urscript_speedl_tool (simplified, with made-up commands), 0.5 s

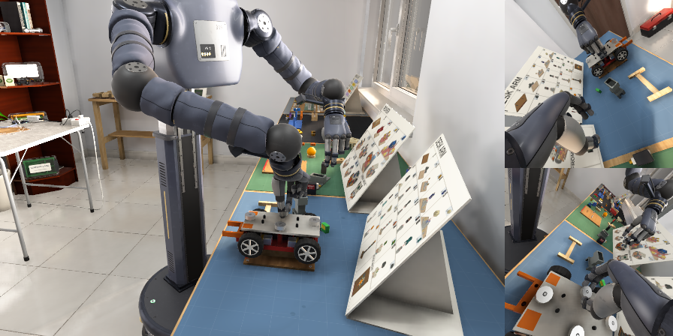R 72 363 735, -1 100 1, 29 -1 96, 16, tips 13 33 123, 25 63 125, 7 65 125, -10 43 56, -22 42 51. L 231 321 988, 0 100 0, 7 0 100, 37, tips 14 -20 125, 23 -73 125, 7 -73 125, -10 -40 66, -21 -39 59. Base. Camera 1216, 0 33 94, 100 0 0

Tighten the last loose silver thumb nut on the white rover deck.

right: speedl(in_tool([-0.001, -0.001, 0.000, 0.01, -0.01, 0.22]), a=5)
right: rq_move(252)
right: set_thumb([0.002, -0.003, 0.000])
right: set_index([0.000, 0.000, 0.000])
right: set_middle([0.000, 0.002, 0.001])
right: set_ring([0.000, 0.000, 0.000])
right: set_little([0.000, 0.000, 0.000])
left: speedl(in_tool([0.000, 0.000, 0.000, 0.00, 0.00, 0.00]), a=5)
left: rq_move(155)
left: set_thumb([0.000, 0.000, 0.000])
left: set_index([0.000, 0.000, 0.000])
left: set_middle([0.000, 0.000, 0.000])
left: set_ring([0.000, 0.000, 0.000])
left: set_little([0.000, 0.000, 0.000])
set_base([0.000, 0.000, 0.000])
